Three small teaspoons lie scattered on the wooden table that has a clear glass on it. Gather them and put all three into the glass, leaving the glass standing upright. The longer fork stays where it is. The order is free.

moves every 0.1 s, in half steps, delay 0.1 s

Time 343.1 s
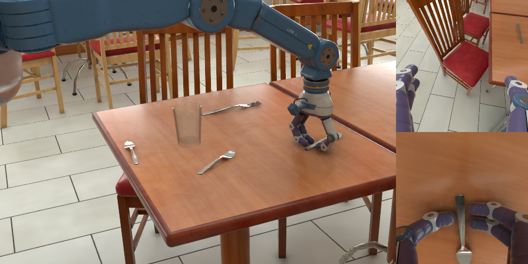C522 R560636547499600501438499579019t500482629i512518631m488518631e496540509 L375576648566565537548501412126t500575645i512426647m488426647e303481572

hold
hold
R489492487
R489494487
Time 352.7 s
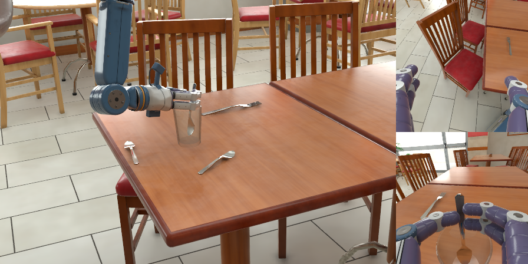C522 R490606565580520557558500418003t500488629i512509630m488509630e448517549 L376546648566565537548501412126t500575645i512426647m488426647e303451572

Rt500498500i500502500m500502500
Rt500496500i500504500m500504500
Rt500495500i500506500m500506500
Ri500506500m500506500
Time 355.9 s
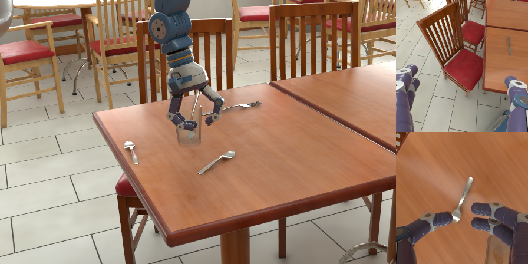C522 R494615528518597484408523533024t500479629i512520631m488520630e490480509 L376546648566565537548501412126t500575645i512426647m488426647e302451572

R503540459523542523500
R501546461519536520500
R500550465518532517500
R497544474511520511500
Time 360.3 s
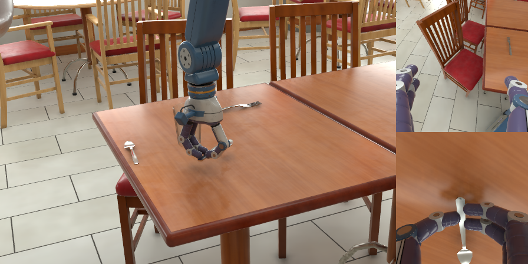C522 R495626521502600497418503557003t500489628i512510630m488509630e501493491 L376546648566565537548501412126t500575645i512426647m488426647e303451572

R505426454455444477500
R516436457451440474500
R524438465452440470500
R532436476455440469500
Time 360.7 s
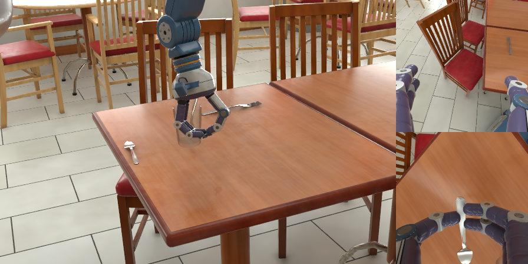C522 R497611514524593474406529516003t500489628i512510630m488509630e497483494 L376546648566565537548501412126t500575645i512426647m488426647e303451572

R533436484455440469500
R534436497457440467500
R532438511459438468500
R527440524459438468500
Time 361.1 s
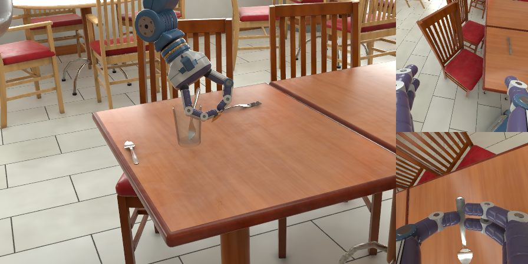C522 R505596514561572467422547459003t500489628i512510630m488510630e483475516 L376546648566565537548501412126t500575645i512426647m488426647e303451572

R521442537462438466500
R511446549464438467500
R502450561465436467500
R489458570467436470500
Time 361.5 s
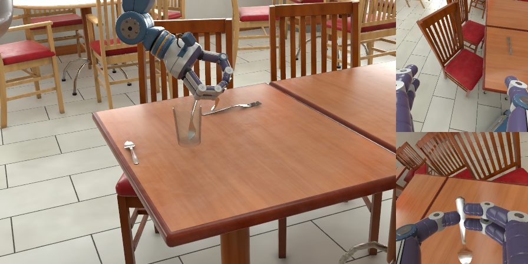C522 R509585525586548484461544420003t500489628i512510630m488510630e467476532 L376546648566565537548501412126t500575645i512426647m488426647e303451572

R480466580466432472500
R466476584468432474500
R455486587470434475500
R446496582473436478500
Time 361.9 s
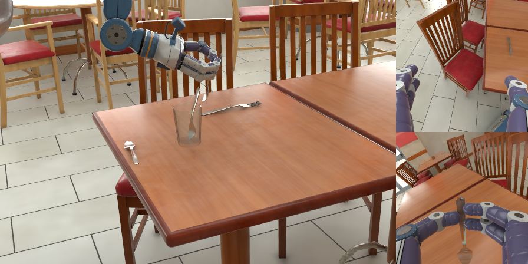C522 R503579544593531519511526404003t500489628i512510630m488510630e450481544 L376546648566565537548501412126t500575645i512426647m488426647e303451572

R442504579474438482500
R446510568477448485500
R456512554482458489500
R466512540486468492500
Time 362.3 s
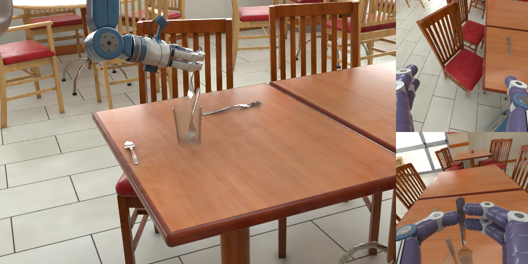C522 R492581560584527548548506412003t500489628i512510630m488510630e441486549 L376546648566565537548501412126t500575645i512426647m488426647e303451572

R477510529489476495500
R487506515494486498500
R495500503498494499500
hold
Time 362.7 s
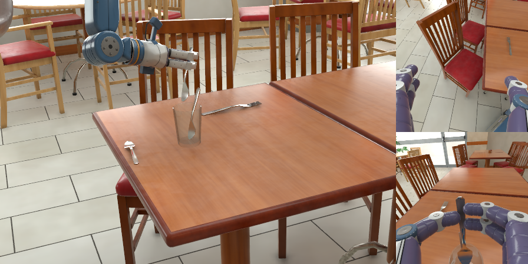C522 R489582565579528555558500418003t500489628i512510630m488510630e441487549 L376546648566565537548501412126t500575645i512426647m488426647e303451572

hold
R497514495502500499500
R497530495503500497500
R497546495506500493500
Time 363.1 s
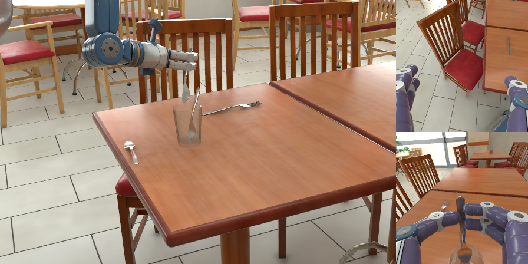C522 R489585564579526556558500419002t500490628i512509630m488509630e442491549 L375546648566565537548501412126t500575645i512426647m488426647e303451572

R497554495507502490500i500489494m500490495
R498560493507502490500
R495560495504500493500
R495556495503500497500
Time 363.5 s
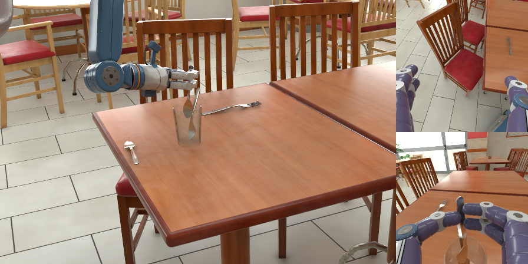C522 R489595564580519556557500418001t500491628i512509631m488509631e444504551 L376546648566565537548501412126t500575645i512426647m488426647e303451572

R497548495
R497538495
R497528495
R497518497
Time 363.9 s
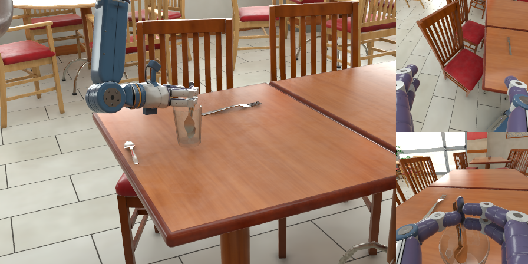C522 R488605564581518556557500418001t500491628i512509631m488509631e446517550 L376546648566565537548501412126t500575645i512426647m488426647e303451572

R499510498
hold
hold
hold
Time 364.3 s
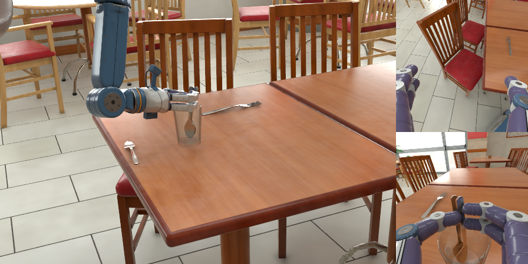C522 R488606564581518557557500418001t500491628i512509631m488509631e446518550 L376546648566565537548501412126t500575645i512426647m488426647e303451572

Rt500505497i500494497m500494497
Rt500500499i500499500m500499500
Rt500498500i500502500m500502500
Rt500496500i500505500m500505500
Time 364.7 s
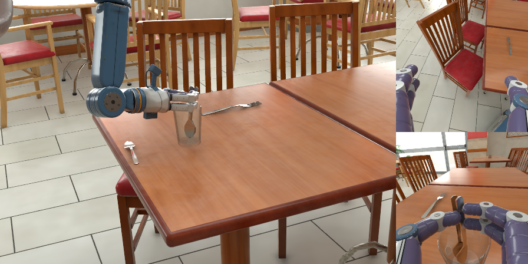C522 R488606564581518557557500418002t500490628i512509631m488509631e446518550 L376546648566565537548501412126t500575645i512426647m488426647e303451572

Rt500493501i500508500m500508500
Ri500506500m500506500
hold
hold
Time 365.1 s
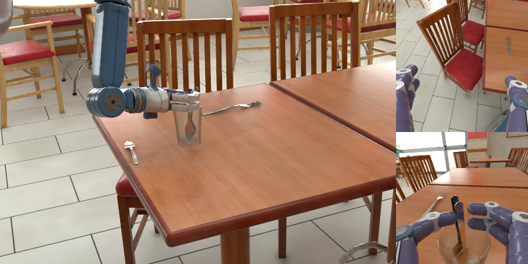C522 R488606564581518557557500418015t500484629i512516631m488516631e446518550 L376546648566565537548501412126t500575645i512426647m488426647e303451572

hold
hold
hold
R501472498t500496501i500504500m500504500
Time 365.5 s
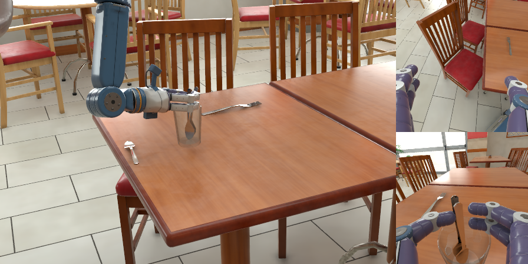C522 R488606564581518557557500418016t500483629i512516631m488516631e446518550 L376546648566565537548501412126t500575645i512426647m488426647e303451572

R504446495501502498500
R513426477495512496500
R524422453490526497500t500499500
R536430425484542498500
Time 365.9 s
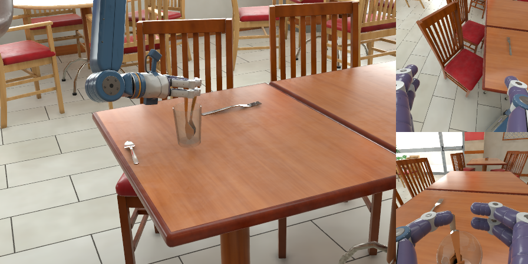C522 R490595561584518552553497415023t500479630i512520631m488520631e445509551 L376546648566565537548501412126t500575645i512426647m488426647e303451572

R542446404480554497500
R538460386478562498500
R530470380477564502500
R511478379479564507500
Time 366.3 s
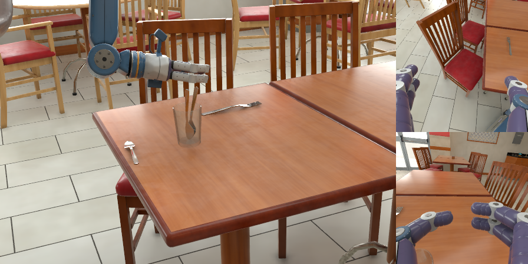C522 R499584538597523511515482403024t500479630i512520631m488520631e442493550 L376546648566565537548501412126t500575645i512426647m488426647e303451572

R497482377481566509500
R480490380484566514500
R463498386487566517500
R448506396492566523500
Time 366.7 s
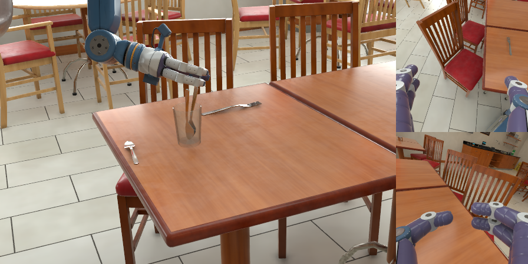C522 R496581513589529465473470408024t500479630i512520631m488520631e442485548 L376546648566565537548501412126t500575645i512426647m488426647e303451572

R436512409497562526500
R422520424502560532500
R411528438507560533500
R406536459513558535500
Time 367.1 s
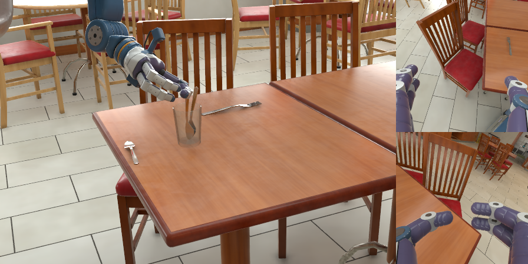C522 R481585497560545433445462426024t500479630i512520631m488520631e442479546 L376546648566565537548501412126t500575645i512426647m488426647e303451572

R400542478519556536500
R398546502527554537500
R402550523535550533500
R412552546542546528500
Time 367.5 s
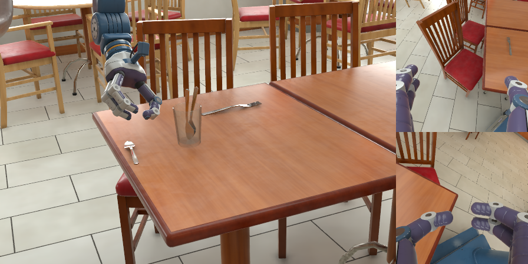C522 R460594496521566428430458442024t500479630i512520631m488520631e443475544 L376546648566565537548501412126t500575645i512426647m488426647e303451572

R420556569549544524500
R442554588553540517500
R464554600556538507500
R492554610557536497500
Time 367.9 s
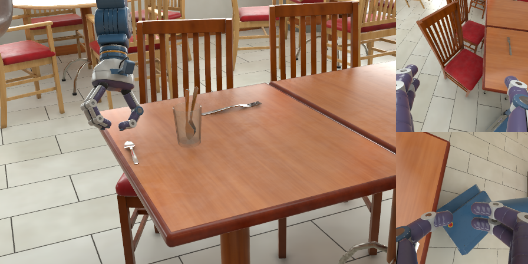C522 R447606514495589454419470450024t500479630i512520631m488520631e445473542 L376546648566565537548501412126t500575645i512426647m488426647e303451572

R515552608555534488500
R524552598550534485500
R524556586546532486500
R518562561536526491500
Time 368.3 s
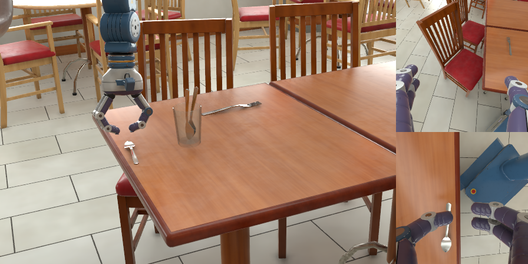C522 R450617535497599487407493464024t500479630i512520631m488520631e450478543 L376546648566565537548501412126t500575645i512426647m488426647e303451572

R509564534526518495500
R504556509515510498500
R501544496506506500500
R498522493
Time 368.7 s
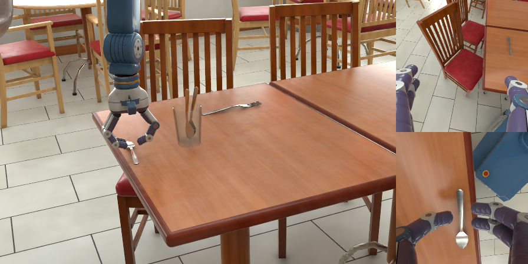C522 R452629540498600498404498472024t500479630i512520631m488520631e454489545 L376546648566565537548501412126t500575645i512426647m488426647e303451572

hold
R499500496502500501500
hold
hold
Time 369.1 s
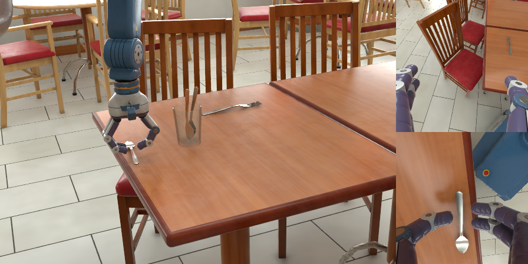C522 R452630540498600499404498473024t500479630i512520631m488520631e454490545 L375546648566565537548501412126t500575645i512426647m488426647e303451572

hold
hold
R499506498t500502499i500498499m500498499
R501514498t500506498i500496498m500496498
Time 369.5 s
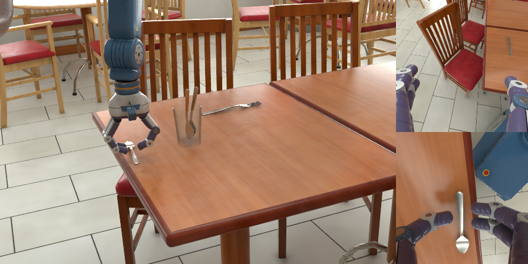C522 R452630540498600499404498473024t500479630i512520631m488520631e454490545 L376546648566565537548501412126t500575645i512426647m488426647e303451572

R503522497t500503499i500498499m500498499
R502526499502502501500t500505497i500496498m500496498
R501524498t500498501i500501501m500501501
R499520498t500501500i500498500m500498500
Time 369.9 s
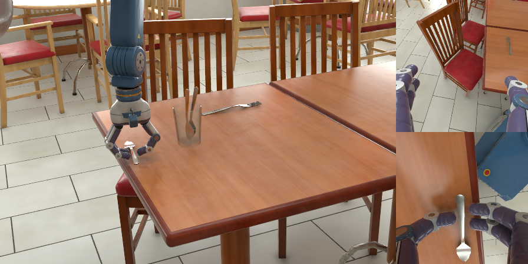C522 R452635540498600499404498473015t500484627i512516629m488517629e456496546 L376546648566565537548501412126t500575645i512426647m488426647e303451572

R499512496t500497502i500501501m500501501
R499508496
Rm500501501
Ri500501501
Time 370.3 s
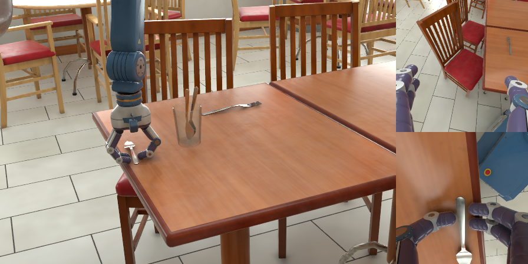C522 R452637540498600499404498473016t500483628i512517630m488517630e456498546 L375546648566565537548501412126t500575645i512426647m488426647e303451572

Rt500497502
hold
Rt500503502i500496501m500496501
hold
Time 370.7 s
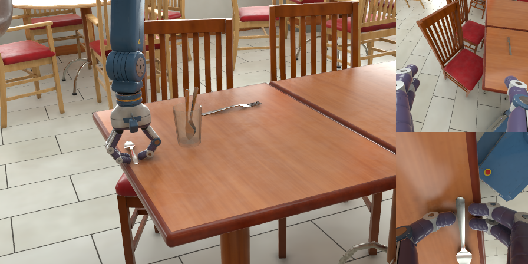C522 R452637540498600499404498473017t500483628i512517630m488517630e456498546 L375546648566565537548501412126t500575645i512426647m488426647e303451572

R499502496t500504501m500496501
R499502496t500503500i500495500m500495500
R499500498t500503500i500495500m500495500
Ri500495500m500495500
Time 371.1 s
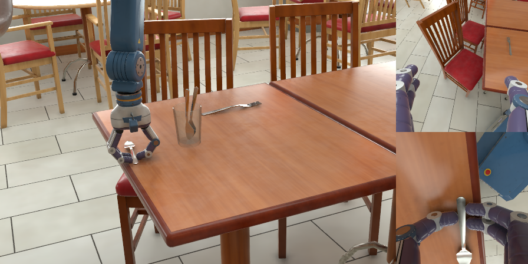C522 R452637540498600499404498473007t500487629i512511631m488511630e456497546 L376546648566565537548501412126t500575645i512426647m488426647e303451572

Rt500499500i500499500m500500501
Rt500503498i500497498m500497498
R501502496t500508495i500494496m500494496
Rt500512492i500491494m500491494
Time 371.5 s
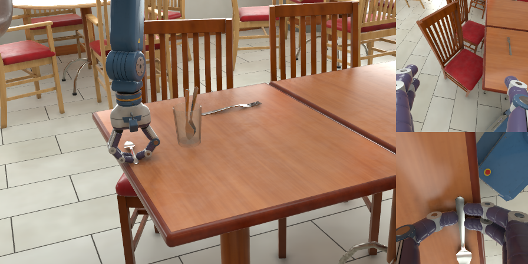C522 R452637540498600499404498473005t500488628i512510630m488510630e456497546 L376546648566565537548501412126t500575645i512426647m488426647e303451572

Rt500510494
Rt500511494i500490495m500491495
hold
hold
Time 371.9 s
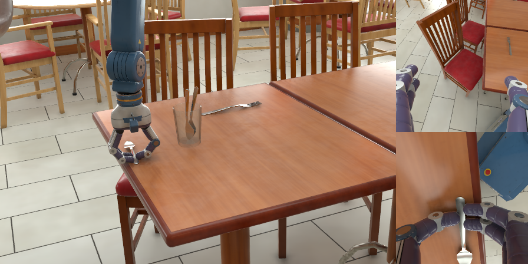C522 R452637540498600499404498473003t500489628i512510630m488509630e456497546 L376546648566565537548501412126t500575645i512426647m488426647e303451572

Rt500510494
R499502498
hold
hold
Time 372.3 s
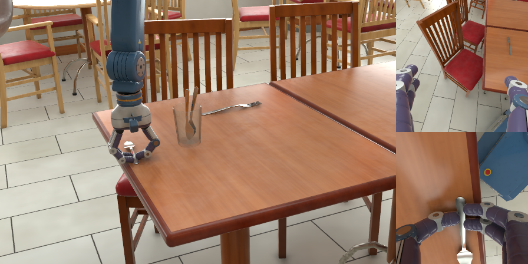C522 R452637540498600499404498473003t500489628i512509630m488509630e456497546 L376546648566565537548501412126t500575645i512426647m488426647e303451572

R499500496
hold
hold
hold
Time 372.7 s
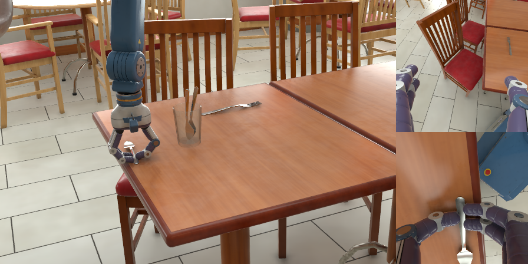C522 R452637540498600499404498473003t500489628i512509630m488509630e456497546 L376546648566565537548501412126t500575645i512426647m488426647e303451572

R499472498501500498500
R499444496
R498416491494494500500
R494404478484486504500
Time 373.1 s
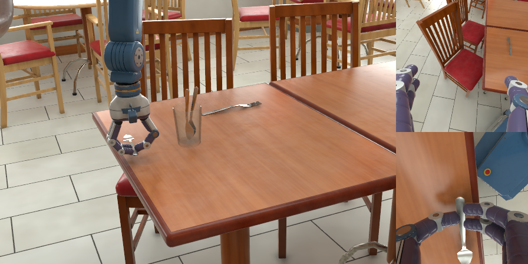C522 R452627539499600498404498472003t500489628i512509630m488509630e454487545 L376546648566565537548501412126t500575645i512426647m488426647e303451572

R485406450471476508500
R478418417459470513500
R477430398450468515500
R486436388447466512500
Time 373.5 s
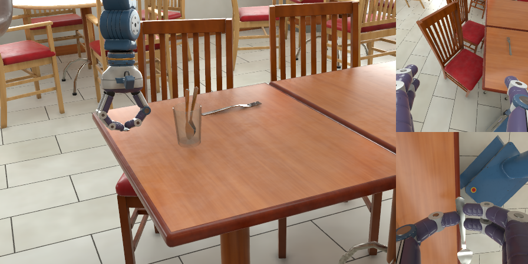C522 R448609525494596472412482457003t500489628i512509630m488509630e449472540 L376546648566565537548501412126t500575645i512426647m488426647e303451572

R510442391446466501500
R538442394444464491500
R566442413448462477500
R585442432455458469500
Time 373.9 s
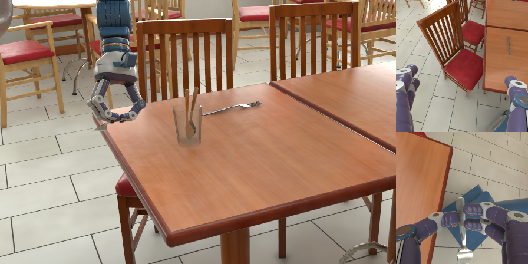C522 R452598506504582443422467447003t500489628i512509630m488509630e445469540 L376546648566565537548501412126t500575645i512426647m488426647e303451572

R597444457463454463500
R602448477470452460500
R601452501476450458500
R599456524483446458500
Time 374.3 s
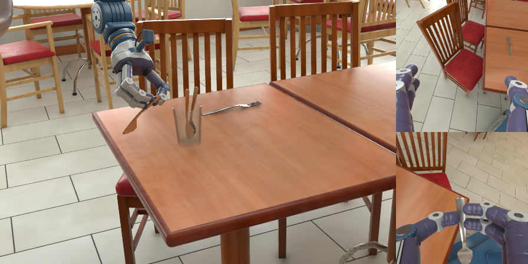C522 R473586499542561433433471432003t500489628i512509630m488509630e443469541 L376546648566565537548501412126t500575645i512426647m488426647e303451572

R593460547491442458500
R582464564498440462500
R569470581503438466500
R553478592506436471500
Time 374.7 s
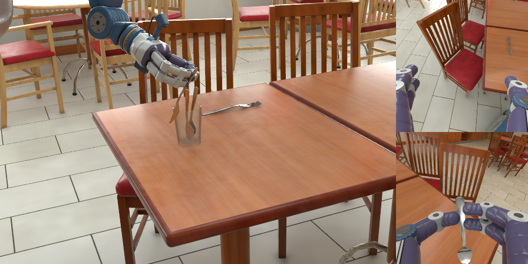C522 R494577512582539459462483409002t500490628i512508630m488509630e440474544 L376546648566565537548501412126t500575645i512426647m488426647e303451572

R535486603511434476500t500510495i500491495m500490495
R521492612514432481500
R501500615514434485500
R487506615515434490500
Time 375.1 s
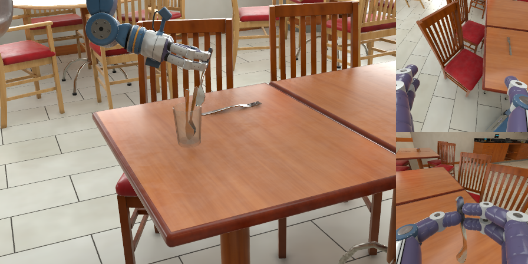C522 R500575533595529496498492400001t500491628i512509631m488509631e438477546 L376546648566565537548501412126t500575645i512426647m488426647e303451572

R470512608514436494500i500490494
R462516593511442497500
R458522576508448500500
R459522559506456502500
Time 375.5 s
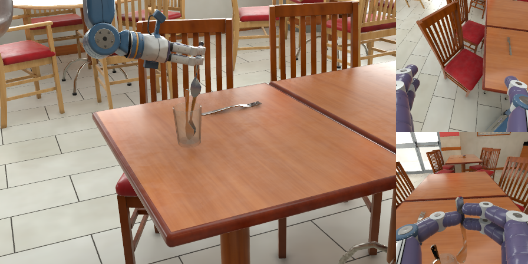C522 R493578557588524541543500409000t500491628i512508631m488508631e438485549 L376546648566565537548501412126t500575645i512426647m488426647e303451572

R464524540502468501500
R472522525498476499500
R483514510
hold
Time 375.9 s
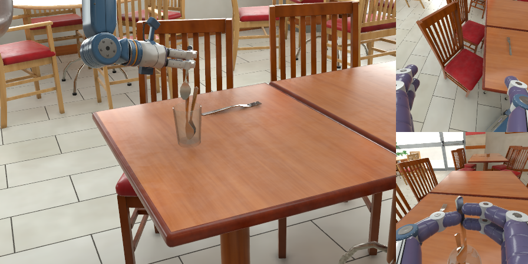C522 R488581564580524555557500418000t500491628i512508631m488508631e439489550 L376546648566565537548501412126t500575645i512426647m488426647e303451572

R497502497500498500500
hold
hold
R495512496
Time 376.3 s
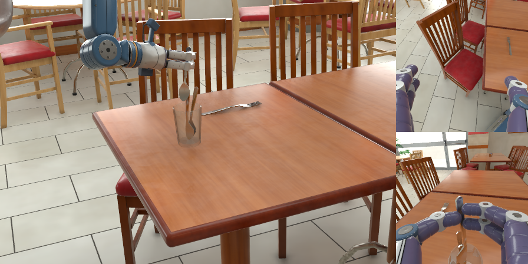C522 R488582564579524556558500419000t500491628i512508630m488508631e440490550 L376546648566565537548501412126t500575645i512426647m488426647e303451572

R493526496502500499500
R493542496503502497500
R495552495504502495500
R495556495
